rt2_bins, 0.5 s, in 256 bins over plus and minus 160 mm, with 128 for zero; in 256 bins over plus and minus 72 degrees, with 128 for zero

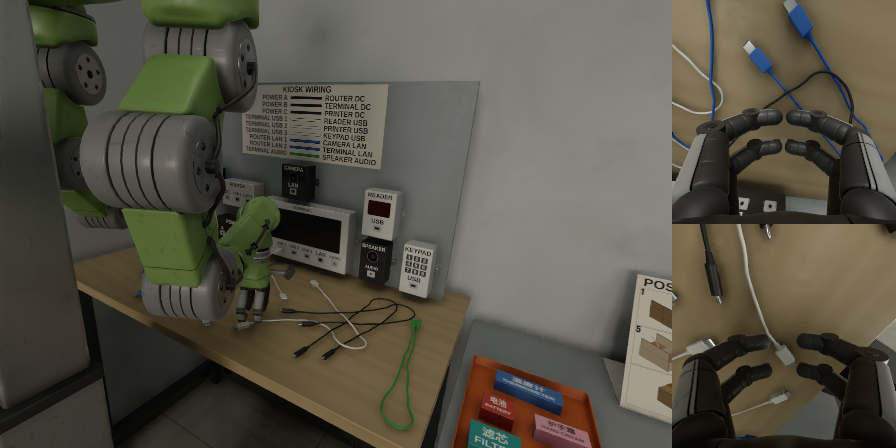R 290 -81 884, -2 5 -100, -86 -51 -1, 26, tips 18 -21 130, 18 21 130, -18 21 131, -18 -21 131. L 424 396 924, 4 1 -100, -17 99 0, 3, tips 19 9 130, 18 -9 131, -18 -9 131, -18 9 131. Base. Camera -247 -581 1336, 85 46 -28, 49 -87 6

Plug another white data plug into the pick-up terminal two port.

0 161 125 131 128 128 112 203 128 128 128 128 128 128 128 128 128 128 128 128 128 128 128 128 128 128 250 128 128 128 128 128 128 128 128 128 128 128 128 128 128 128
